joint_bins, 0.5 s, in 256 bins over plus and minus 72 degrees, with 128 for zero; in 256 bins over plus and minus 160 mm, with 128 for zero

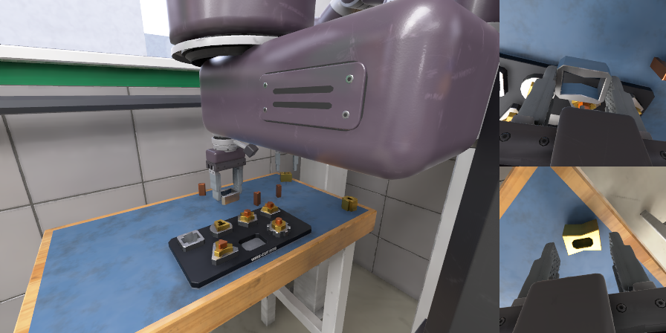R joints 15 57 47 44 0 32 19, 499 -303 857, 0 0 -100, -56 -83 0, 60. L joints -25 29 72 62 0 17 30, 372 41 884, 1 0 -100, 6 -100 0, 57. Torso joints 855. Base. Camera -139 320 1134, 78 -55 -29, -57 -82 -1

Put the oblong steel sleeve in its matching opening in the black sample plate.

128 128 128 128 128 128 128 162 111 103 156 151 108 102 158 128 128 128 128 128
